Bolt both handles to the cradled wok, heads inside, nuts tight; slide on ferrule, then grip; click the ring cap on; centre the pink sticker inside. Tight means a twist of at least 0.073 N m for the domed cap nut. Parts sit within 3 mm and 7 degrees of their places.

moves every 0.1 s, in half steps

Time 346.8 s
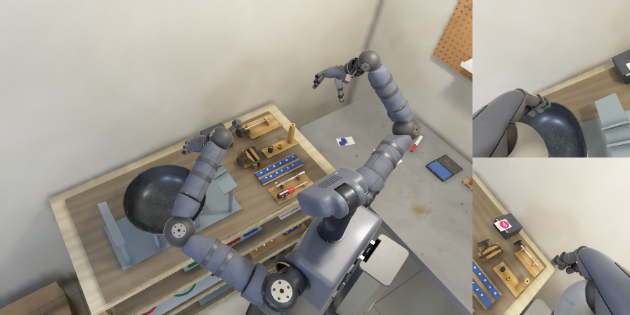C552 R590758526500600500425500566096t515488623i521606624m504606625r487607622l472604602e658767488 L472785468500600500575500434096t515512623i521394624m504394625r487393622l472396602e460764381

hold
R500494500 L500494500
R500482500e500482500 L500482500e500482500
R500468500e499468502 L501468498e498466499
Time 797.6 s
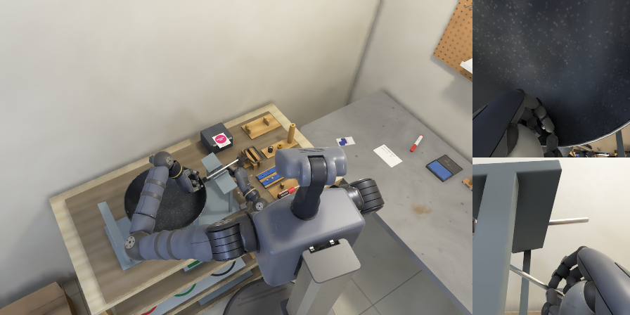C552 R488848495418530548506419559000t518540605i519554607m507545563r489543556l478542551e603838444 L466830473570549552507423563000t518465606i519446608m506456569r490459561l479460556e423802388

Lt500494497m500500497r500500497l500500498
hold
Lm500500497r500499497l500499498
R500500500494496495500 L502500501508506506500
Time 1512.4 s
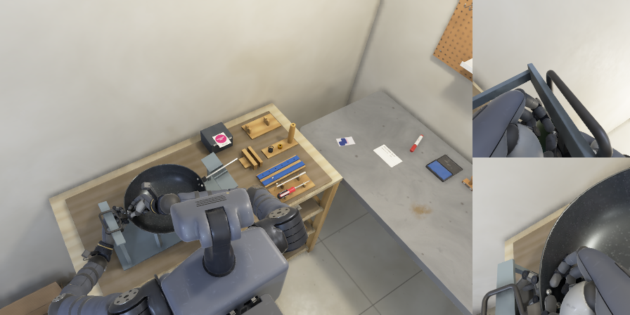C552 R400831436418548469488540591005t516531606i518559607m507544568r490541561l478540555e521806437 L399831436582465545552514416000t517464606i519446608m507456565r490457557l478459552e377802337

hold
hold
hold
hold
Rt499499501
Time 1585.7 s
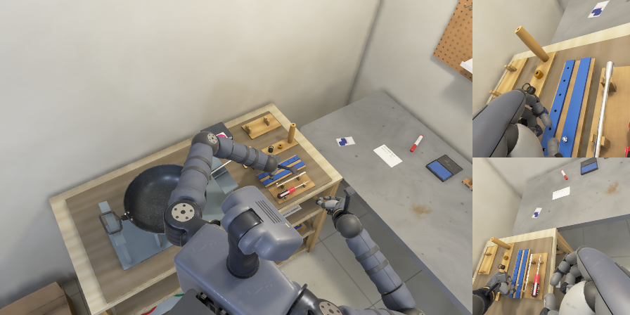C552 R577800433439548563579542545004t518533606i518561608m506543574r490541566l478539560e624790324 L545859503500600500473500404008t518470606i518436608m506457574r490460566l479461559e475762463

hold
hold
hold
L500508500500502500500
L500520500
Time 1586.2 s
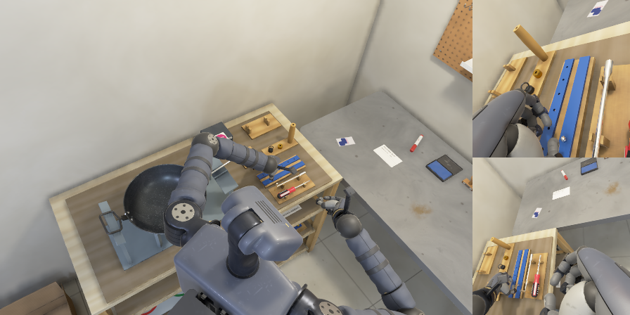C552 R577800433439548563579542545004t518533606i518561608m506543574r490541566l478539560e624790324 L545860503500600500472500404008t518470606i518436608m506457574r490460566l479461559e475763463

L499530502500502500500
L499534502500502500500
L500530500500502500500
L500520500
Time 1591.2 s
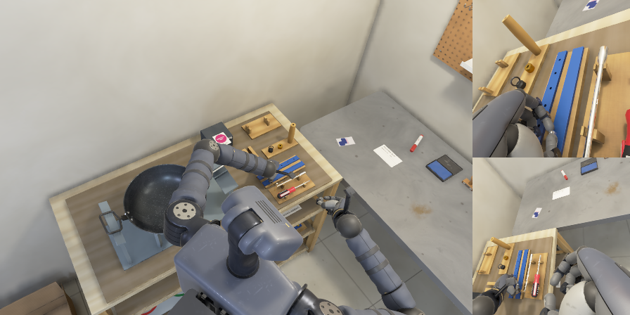C552 R577800433439548563579542545004t518533606i518561608m506543574r490541566l478539560e624790324 L545867504500600500471500404000t517464606i519445608m506456568r490459561l478460555e476770461

L500486500
L500470500
L500450500
L498430499
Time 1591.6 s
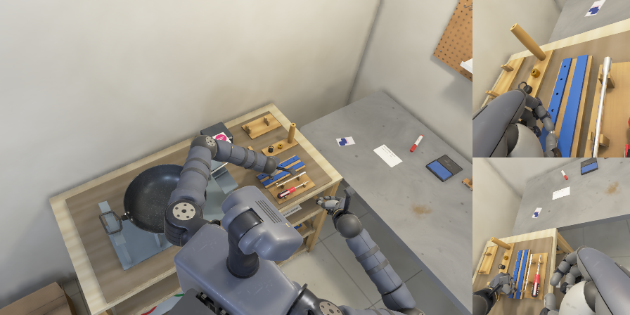C552 R577800433439548563579542545004t518533606i518561608m506543574r490541566l478539560e624790324 L545859504500600500471500404000t517464606i519445608m506456568r490459561l478460555e473767462

L500412500e474444510
L500404500e474438508
L500400500e475444506
Re500502500 L500400500e472446503
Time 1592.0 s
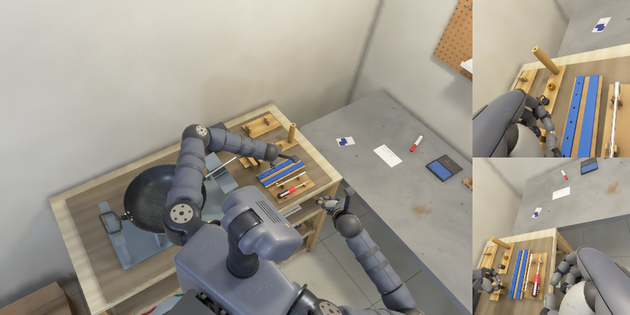C552 R577800433439548563579542545004t518533606i518561608m506543574r490541566l478539560e624790324 L545838504500600500471500404000t517464606i519445608m506456568r490459561l478460555e467755464

L500400500e476444500
L500400500
L498400499
L501404498
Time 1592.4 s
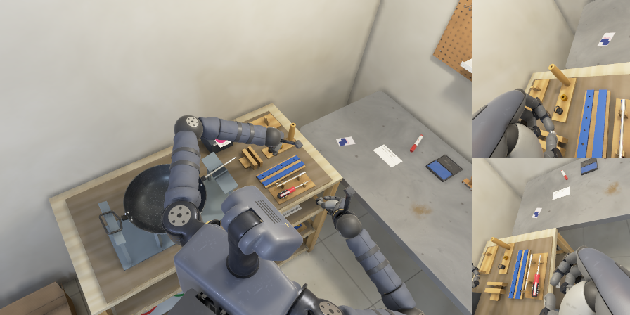C552 R577800433439548563579542545004t518533606i518561608m506543574r490541566l478539560e624790324 L545816504500600500471500404000t517464606i519445608m506456568r490459561l478460555e462744464

L500422500e489462495
L500444500
L500470500
hold
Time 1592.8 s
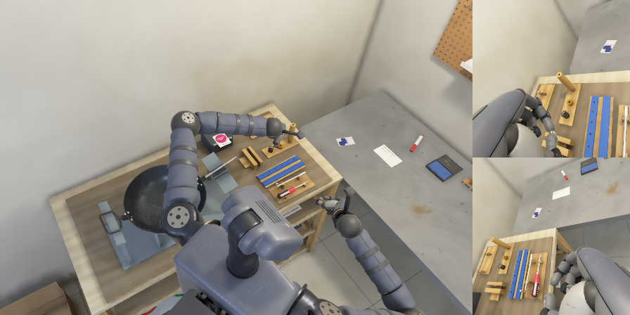C552 R577800433439548563579542545004t518533606i518561608m506543574r490541566l478539560e624790324 L545806503500600500471500404000t517464606i519445608m506456568r490459561l478460555e460738463

hold
hold
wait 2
B500500504
B500500511
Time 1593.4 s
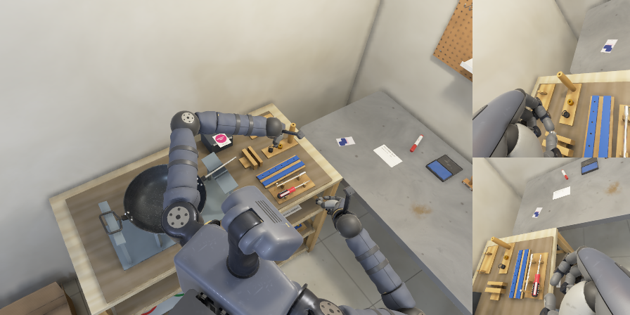C552 R577800433438548562578542546004t518533606i518561608m506543574r490541566l478539560e624790324 L544806504500600500472500404000t517464606i519445608m506456568r490459561l478460555e460738463

B500500521
R497500501 B500500529
L495500502 B500500537
R497500501 B500500544
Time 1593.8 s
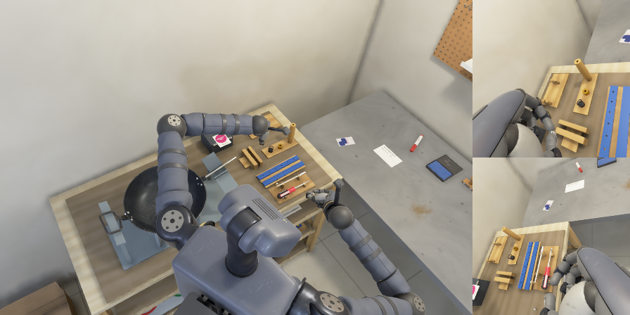C552 R567800441432548556574542553004t518533606i518561608m506543574r490541566l478539560e624790334 L527806508500600500481500402000t517464606i519445608m506456568r490459561l478460555e449738459

R497500501 B500500552
B500500558
L498500499 B500500563
B500500568
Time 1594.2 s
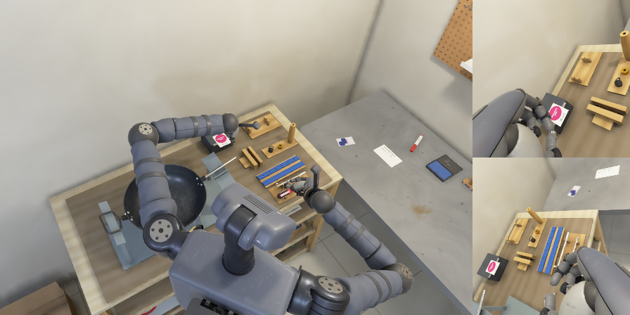C552 R546800452424548543563542565004t518533606i518561608m506543574r490541566l478539560e622790356 L495806510500600500499500400000t517464606i519445608m506456568r490459561l478460555e428738449

B500500573
R498498499 L498500499 B500500576
B500500579
L498498499 B500500581
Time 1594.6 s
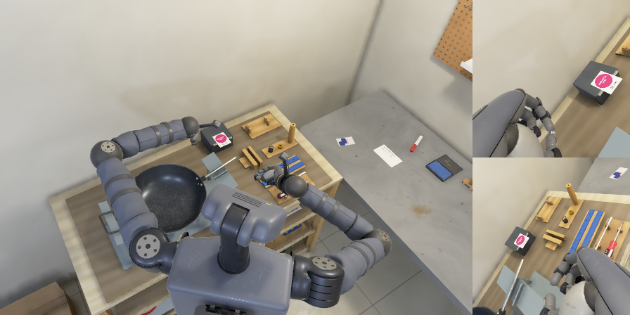C552 R517800460416548524546542578004t518533606i518561608m506543574r490541566l478539560e613790384 L453806505500600500522500402000t517464606i519445608m506456568r490459561l478460555e403738431

B500500583
B500500583
B500500582
B500500580
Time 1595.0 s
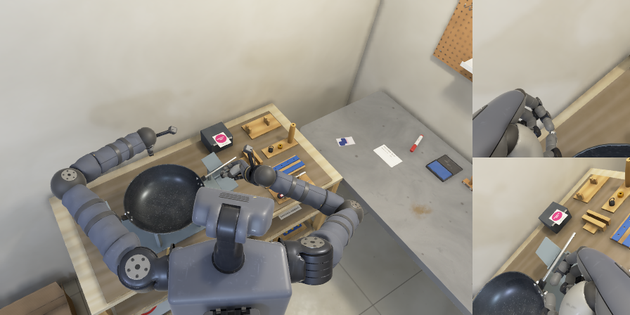C552 R485800461412548502525542587004t518533606i518561608m506543574r490541566l478539560e596790412 L412806489500600500546500411000t517464606i519445608m506456568r490459561l478460555e382738404

B500500578
B500500575
B500500571
B500500566
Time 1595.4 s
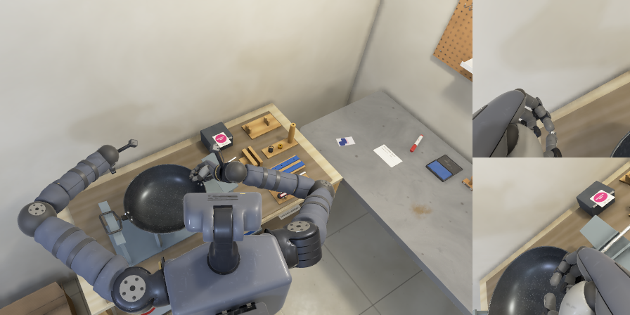C552 R456800455414548483506542591004t518533606i518561608m506543574r490541566l478539560e576790432 L379806466500600500564500423000t517464606i519445608m506456568r490459561l478460555e368738376

B500500560
R502500501 L502500501 B500500554
B500500547
L504500502 B500500540
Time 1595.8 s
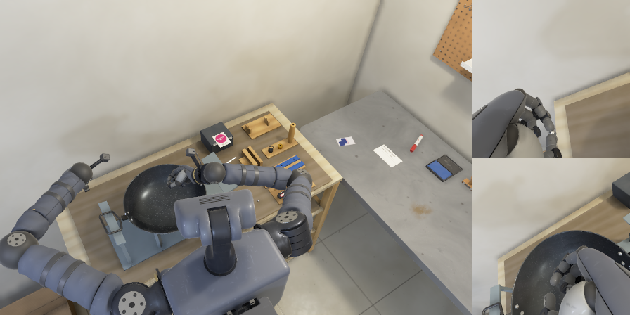C552 R438800447418548470491542590004t518533606i518561608m506543574r490541566l478539560e558790444 L360806446500600500576500435000t517464606i519445608m506456568r490459561l478460555e363738354

B500500532
R504500502 B500500524
B500500516
L503498503 B500500508
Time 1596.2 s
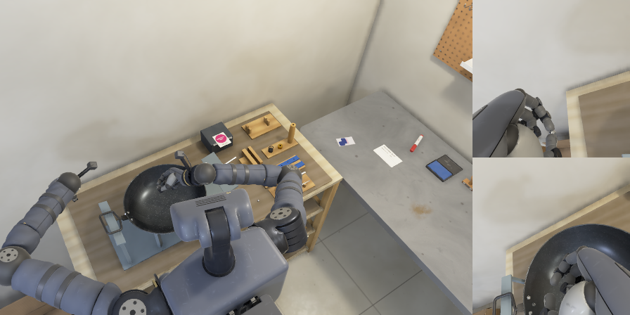C552 R430800443420548464485542589004t518533606i518561608m506543574r490541566l478539560e549790449 L353806437500600500580500440000t517464606i519445608m506456568r490459561l478460555e362738344

hold
R502500501 L502500501
hold
hold
hold
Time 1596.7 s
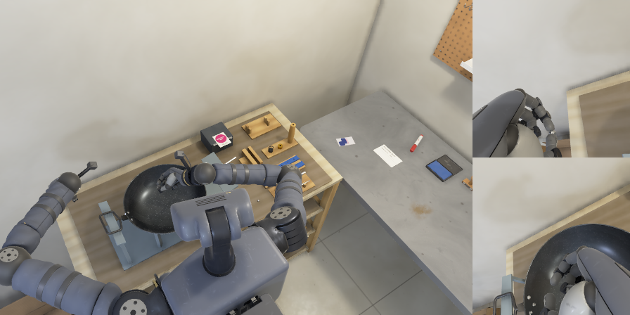C552 R431800443420548464485542589004t518533606i518561608m506543574r490541566l478539560e549790449 L353806437500600500580500440000t517464606i519445608m506456568r490459561l478460555e362738344

R493510497499498497500t500504500i501494499 L496522498515498496500
R484522493495496496500 L495548496530496492500
R473536488493496492500t500504500i501495500 L496570485547496484500
R466546483492494490500i500495500 L498580475560496474500
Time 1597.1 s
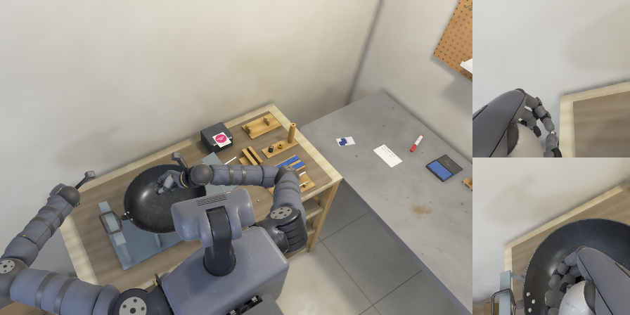C552 R428804442422549461485545588000t518537606i519556608m506543574r490541566l478539560e546792448 L353815437506598520581507442000t517464606i519445608m506456568r490459561l478460555e359746336

R464550482492492490500i500495500 L512580455561502466500
R466548483492492490500t500501500 L528570438556510459500
R468548483492494490500t500503500 L543564423545518450500
R468550483492494490500t500504500e460508495 L554566415530526443500
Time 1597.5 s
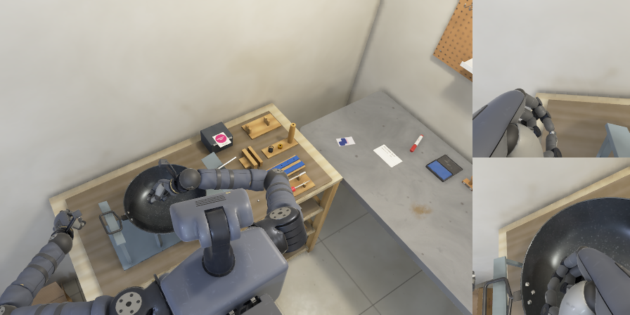C552 R420815438429553453484552584000t518539606i519552608m506543574r490541566l478539560e537795447 L359830426535576554580505440000t517464606i519445608m506456568r490459561l478460555e358763312

R468550483492494490500t500504500 L552562418515532439500
R468546483493494490500t500501499i500498499 L541550433506534437500e498490505
R472536483496496494500t500501498i501496498m500500498r500500498l501501498 L520528465508532438500e496500538
R479526484m500500497r500500497 L511514490508528442500
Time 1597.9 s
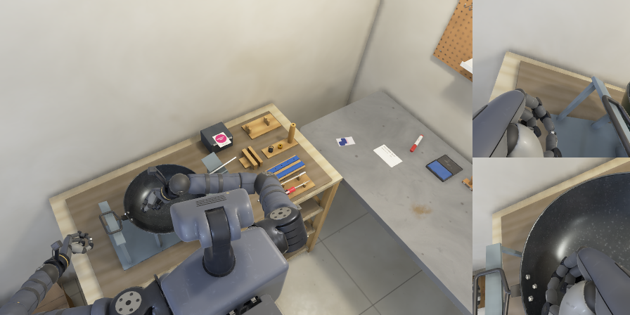C552 R414825434434555448484558580000t517540606i519552608m506543573r490540565l478539559e529797445 L370840412576546546560479423000t517464606i519445608m506456568r490459561l478460555e358764310

R482518481m500500497r500500497l501500497 L523504517513518456500
R485516480500500500500m500500497r500500497l500500498 L550510536517508466500
R488512483l500500498 L564510542518504469500
R492508490m500500498r500501498 L567510541518502471500
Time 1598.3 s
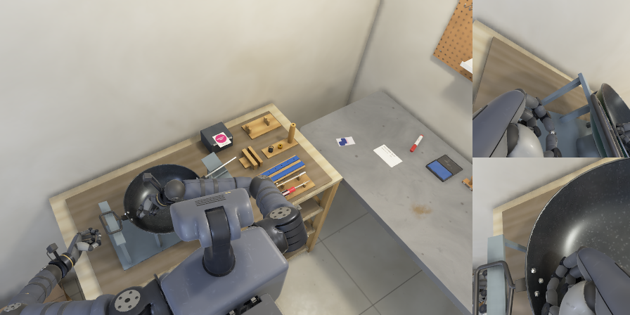C552 R410829430435555447484558580000t517539606i520551608m506543569r490540562l479540556e525799443 L379840418589516542545473415000t517464606i519445608m506456568r490459561l478460555e360774321

R495504496 L565506540518498471500
L561502534518498469500
L554494522518496469500
L550486511517492468500
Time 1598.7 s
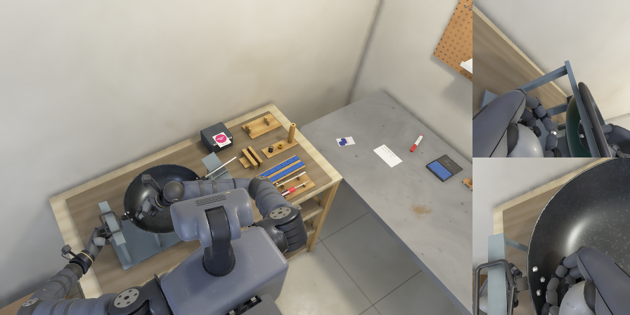C552 R409829429435555448484558580000t517539606i520551608m506543568r490541561l479540555e525800443 L392840425589489544540475412000t517464606i519445608m506456568r490459561l478460555e365786327

L546480501516488470500
Ri500498499 L541478497514486469500
L531482494512488474500e510522492
L521486496508492482500e507514494
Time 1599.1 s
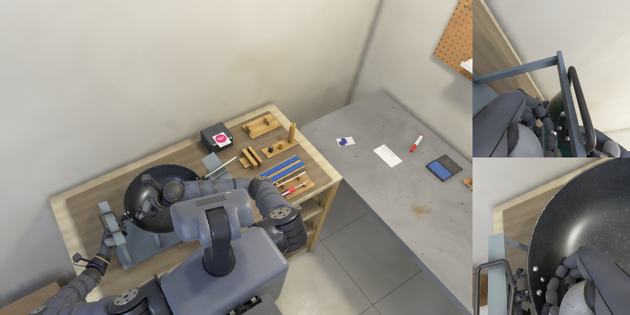C552 R409829429435555448484558580000t517539606i519551608m506543568r490541561l479540555e525800443 L400835425580466549543475413000t517464606i519445608m506456568r490459561l478460555e368792325

R500500500 L511492500
L504498500
L501500498500500500500
Ri501499499
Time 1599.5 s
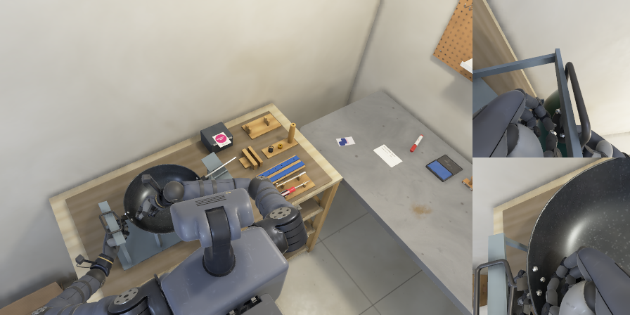C552 R409829429435555448484558580000t517539606i519551608m506543568r490541561l479540555e525800443 L402834425578462550543475413000t517464606i519445608m506456568r490459561l478460555e369794324

hold
hold
hold
Ri500498499 L498502499
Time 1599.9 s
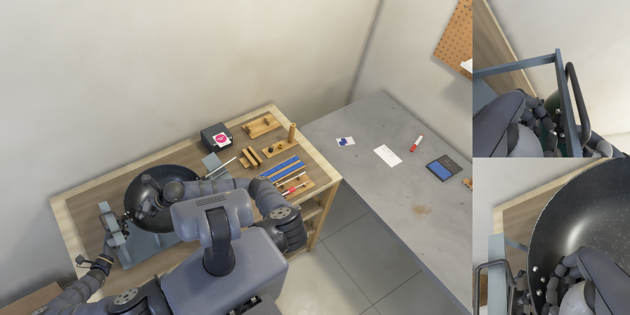C552 R409829429435555448484558580000t517540606i520551608m506543568r490541561l479540555e525800443 L402834425578462550543475413000t517464606i519445608m506456568r490459561l478460555e368794324

hold
hold
hold
R495500498 L505492502
R488502497 L511486505
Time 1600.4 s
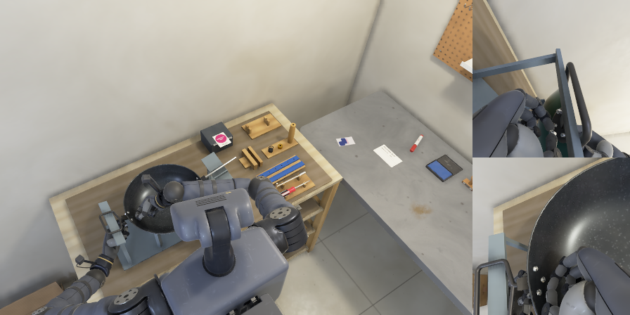C552 R409829429435555448484558580000t517540606i520551608m506543568r490541561l479540555e524800443 L402833425578462550543475413000t517464606i519445608m506456568r490459561l478460555e368793324

R486504496 L508488506
R487504494 L506494505
R489504495498500499500 L505498504
R491504496 L505498502
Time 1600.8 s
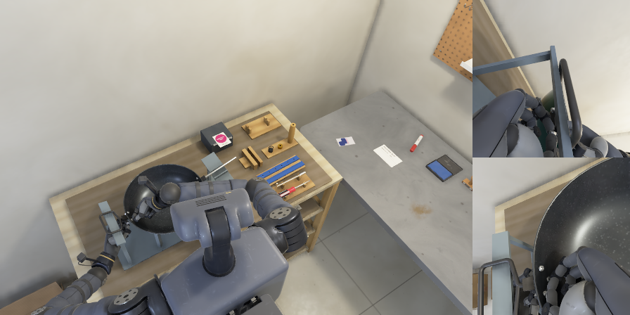C552 R406830428435554447484558580000t517540606i520551608m506543568r490541561l479540555e521800442 L403832426578462550543475413000t517464606i519445608m506456568r490459561l478460555e368793324

R495502498 L504498502
R497502497 L502498501
R499502497 L502498501
L502498501
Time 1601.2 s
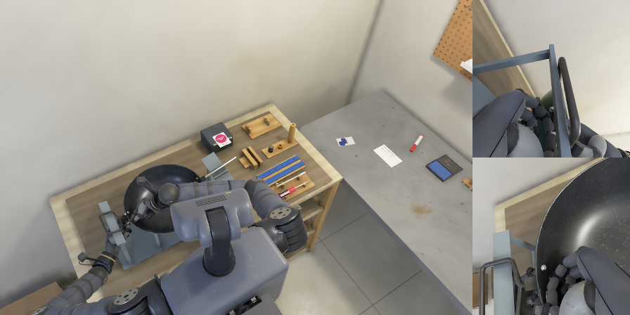C552 R405831427435554447484558580000t517540606i520551607m506543568r490541561l479540555e520801441 L404831426578462550543475413000t517464606i519445608m506456568r490459561l478460555e368793324

Rt501504498i501496498m500501499r500500499l500501499 L502498501
Rm500501498r500501497l500501498
Rt501505498i500495498m500500497 L502500501
Rm500500497r500501497l500501498
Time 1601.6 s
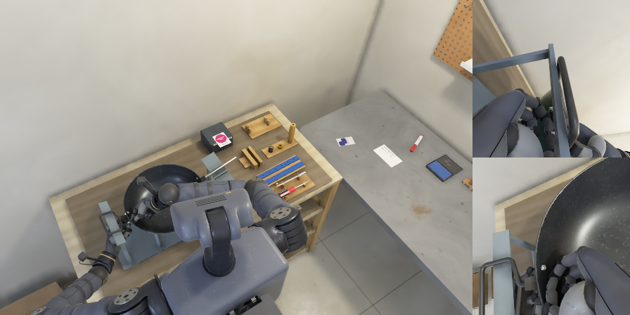C552 R405831427435554447484558580000t518540606i521551607m506544566r490542559l478541554e520801441 L404831427578462550543475413000t517464606i519445608m506456568r490459561l478460555e368793324

Rm500500497l500501498 L501498503
Rm500501498r500501498
Rm500501498 Lt501499500i500502499
Rl500500499 L501496498
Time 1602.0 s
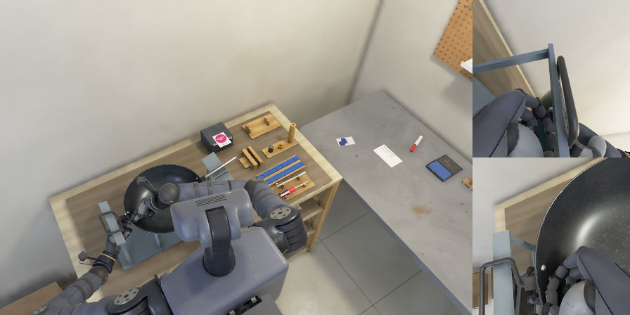C552 R405831427435554447484558580000t517540606i519550607m506545563r490543556l478542552e520801441 L404831427578462550543475413000t517464606i519445608m506456568r490459561l478460555e368793324

L503498499
Lt501498500
hold
L504500502
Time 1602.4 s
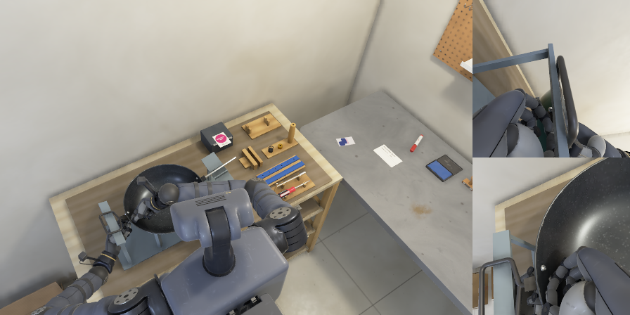C552 R405831427435554447484558580000t517540606i519550607m506545563r490543556l478542551e520801441 L404831427578462550543475413000t518464606i519445608m506456568r490459561l478460555e368793324

L503498503
hold
L502496501
Ri501496498 L502496501
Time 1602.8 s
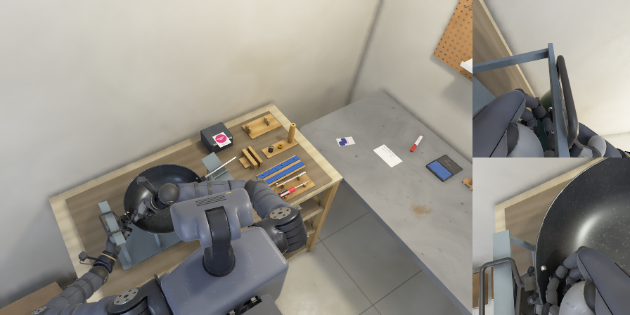C552 R405831427435554447484558580000t517540606i519550607m506545563r490543556l478542551e520801441 L405831427578462550543475413000t518464606i519445608m506456568r490459561l478460555e368793324

hold
hold
hold
R504498500
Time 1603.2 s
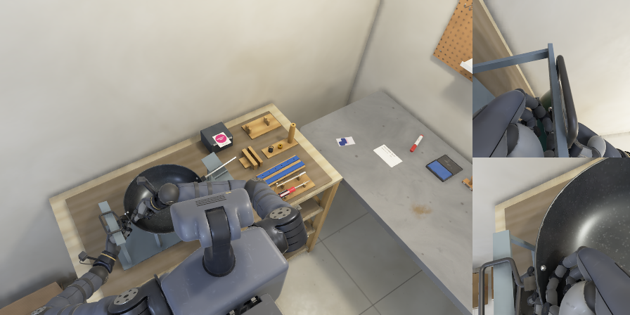C552 R405831427435554447484558580000t518540606i520550607m506545563r490543556l478542551e520801441 L405831427578462550543475413000t518464606i519445607m506456568r490459561l478460555e368793324

R508496501 L504498502
R511496505
R513494506
R515494507 L502498501
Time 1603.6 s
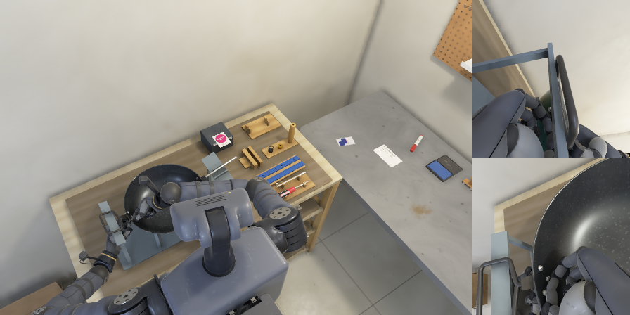C552 R407830428435554447484558580000t518540606i520550608m506545563r490543556l478542551e522800442 L405831427578462550543475413000t518464607i519445607m506456568r490459561l478460555e368793324

R513496506e514492508
R508498501
hold
Rt501503499i500498499
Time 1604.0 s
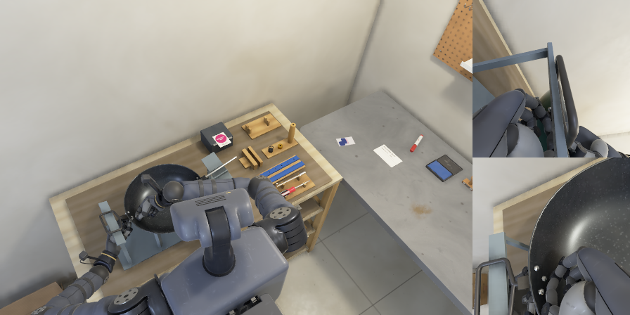C552 R409829429435554447484558580000t517540606i520550608m506545563r490543556l478542551e524799443 L405831427578462550543475413000t518464607i519445607m506456568r490459561l478460555e368793324

Rm500499502r500499501l501500501
Rt500502499i500499499m500499503r500499503l501499502
Rm500499504l501499503 Lt500497498i500503499
Rm500500503r500499503 Lm500500499r500499499l500500499
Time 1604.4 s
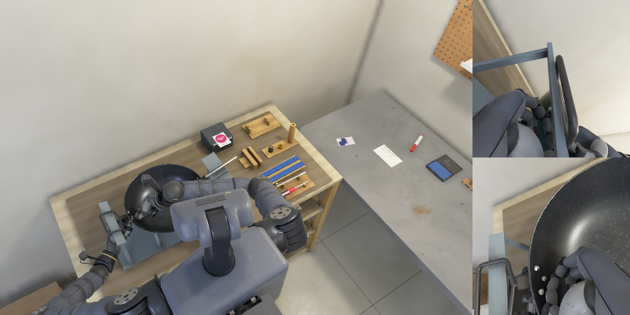C552 R409829429435554447484558580000t517540606i520551608m506544566r490542559l479541553e524799443 L405831427578462550543475413000t518464607i519445608m506456568r490459561l478460555e368793324

Rm500500502 L502500501r500499498
Rl500500501 Lt500496498m500499498
Rm500500501 Ll501499499
Rt500501499i500499499 L501500498t500497499i500502499
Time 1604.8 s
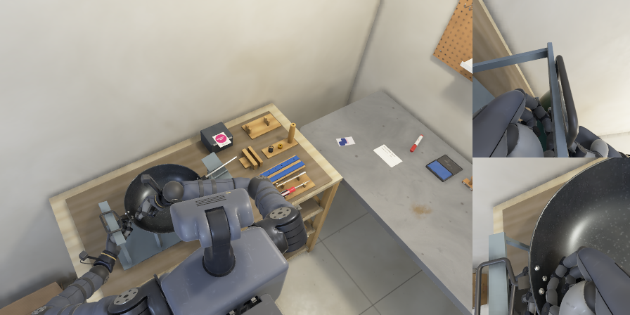C552 R409829429435554447484558580000t517540606i520551608m506544568r490541560l478540555e524799443 L405831427578462550543475413000t518464606i519445608m506456566r490458559l479459553e369793324

Lm500500501r500500501
Lt500498499l500501501
Lm500501502
R498500499494504499500i500499499m500500501r500500501
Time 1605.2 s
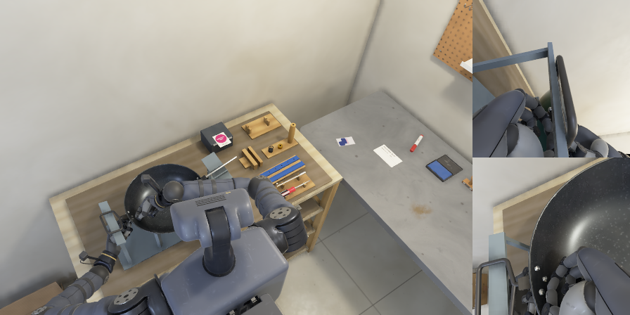C552 R409829429435554447484559579000t517540606i519551608m506544568r490541560l478540555e524799443 L405831427578462550543475413000t518463607i519445608m506456567r490458560l479460554e368793324

R494502499485510495500t500498500i499504500m500500502r500500502l501499502
R490502498477514492500t500494500i499509500m500500505r499501503l501499504
R488502497478516495500t500493500i499509500m500500505r499501503l500499504
R493504497485512495500m500499503r500500502
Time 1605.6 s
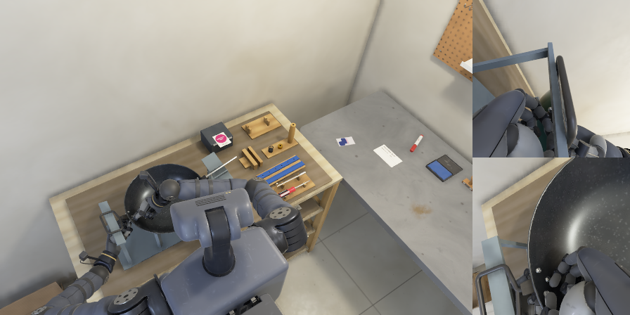C552 R407830428431549446495570571003t517534606i518560607m506544573r490542564l479539559e521800442 L405831427578462550543475413000t518463607i519445608m506457568r490458560l479460554e368793324

R495504496m500500502
R495502496r500499501
R497504497r500499501
R497502497t501501500
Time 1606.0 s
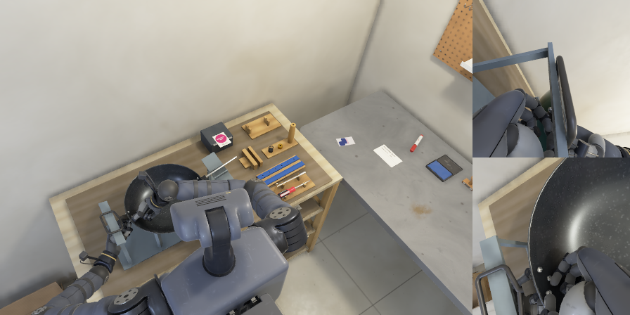C552 R406830428431549446496571570005t517532606i518561607m506544574r490541565l478539559e520801441 L405831427578462550543475413000t518463607i519445608m506457568r490458560l479460554e368793324

R499502497r500499501
Rt500501501
R498502499i500500501
R498500499
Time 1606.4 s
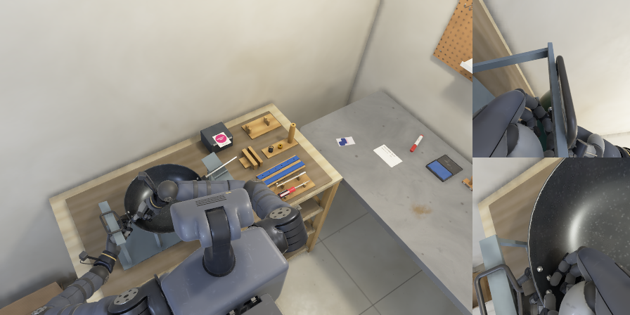C552 R406831427431549446496571570004t517533607i518561608m506544574r490540566l478539559e519801441 L405831427578462550543475413000t518464607i519445608m506457568r490458560l479460554e368793324

hold
hold
hold
hold
R498498499
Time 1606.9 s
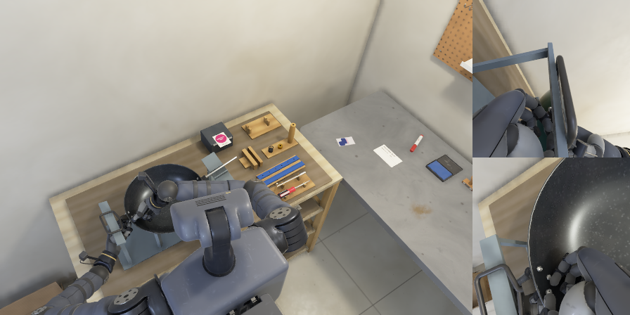C552 R406831427431549446496571570004t517533607i518561608m506544574r490540566l478539559e519801441 L405831427578462550543475413000t518463607i519445608m506457568r490458560l479460554e368793324

hold
Ri499499500
hold
Ri500499499
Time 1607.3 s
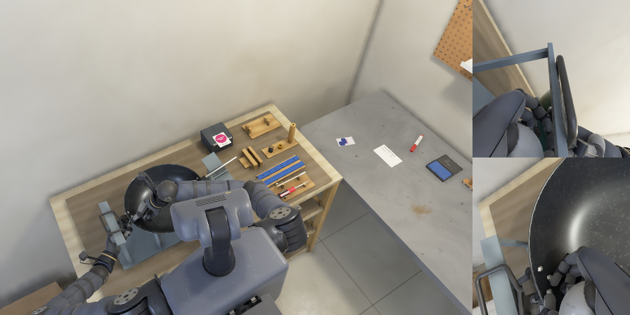C552 R405830427431549446496571570004t517533607i518561608m507544574r490540566l478539559e519801441 L405831427578462550543475413000t518463607i519445608m506457568r490458560l479460554e368793324

R501500498
hold
hold
Ri500501500
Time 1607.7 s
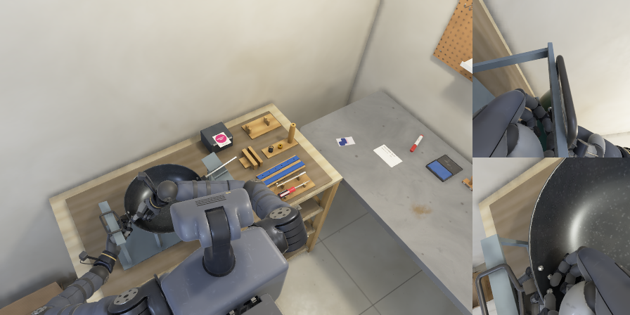C552 R405830427431549446496571570003t517533607i518561607m507544574r490540566l478539559e519801441 L405831427578462550543475413000t518463607i519445608m506457568r490458560l479460554e368793324

hold
R500500500501502498500
Ri500501501
R500498500502500501500
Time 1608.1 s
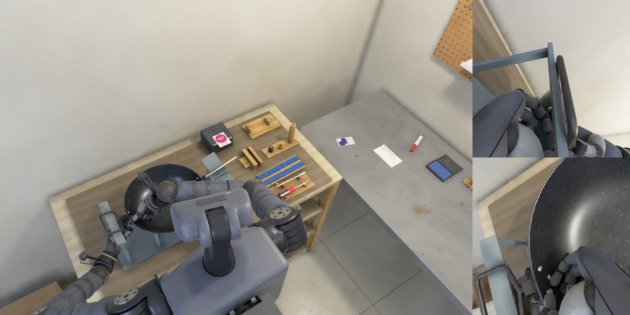C552 R405830427431550447497571570004t517534607i518561608m506544574r490540566l478539559e519801441 L405831427578462550543475413000t518463607i519445608m506457568r490458560l479460554e368793324

Ri500500501
R500500500
hold
hold
